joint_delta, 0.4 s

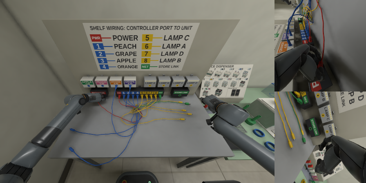R joints -31 66 4 128 7 -48 27, 476 -470 140, 26 -53 -81, 96 21 17, 16, tips 17 24 108, 26 69 109, 6 43 74, -13 40 66. L joints 10 45 -15 99 65 -40 -91, 651 301 55, 78 15 -61, -12 99 9, 13, tips 17 -26 107, 26 -67 109, 6 -44 74, -13 -41 67. Torso joints 703. Base. Camera 132 -2 621, 71 -2 -70, -3 -100 0

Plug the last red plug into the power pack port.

R500500500500500500500499t500500500m500500500r500500500 L500500500500500500500492t500495500i499506500m500500500r500500500 B500500500
